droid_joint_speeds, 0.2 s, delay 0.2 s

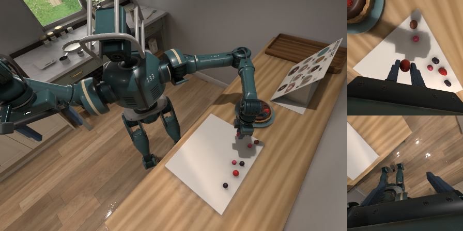R joints -4 136 43 96 -36 110 -143, 311 -277 469, 0 0 -100, 0 -100 0, 110. L joints 97 71 -102 104 -89 84 -84, 432 374 105, 1 0 -100, 90 -44 1, 28. Torso joints 415. Base. Camera 698 -22 833, -58 16 -80, 40 91 -11

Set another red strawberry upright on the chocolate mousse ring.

[0.00, 0.00, 0.00, 0.00, 0.00, 0.00, 0.00, 0.00, 0.02, 0.68, 0.10, 0.18, -0.10, 0.16, -0.57, 0.76, 0.000, 0.000, 0.000, 0.00]
